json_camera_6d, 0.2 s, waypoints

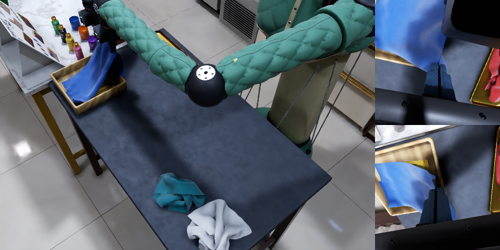R -348 -358 1390, 4 67 75, 79 -47 38, 2. L -292 -296 1346, -9 53 84, 79 -48 39, 2. Base. Camera 1104, 0 -58 -81
{"right": {"position": [-0.348, -0.358, 1.390], "rotation": [-0.610, -0.576, 0.545, 0.792, -0.474, 0.385], "gripper": 0.002}, "left": {"position": [-0.292, -0.296, 1.346], "rotation": [-0.607, -0.699, 0.379, 0.790, -0.476, 0.387], "gripper": 0.002}, "base": [0.000, 0.000, 0.000]}

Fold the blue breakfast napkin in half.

{"right": {"position": [-0.350, -0.358, 1.388], "rotation": [-0.610, -0.576, 0.545, 0.792, -0.474, 0.385], "gripper": 0.004}, "left": {"position": [-0.293, -0.297, 1.345], "rotation": [-0.607, -0.699, 0.379, 0.790, -0.476, 0.387], "gripper": 0.006}, "base": [0.000, 0.000, 0.000]}
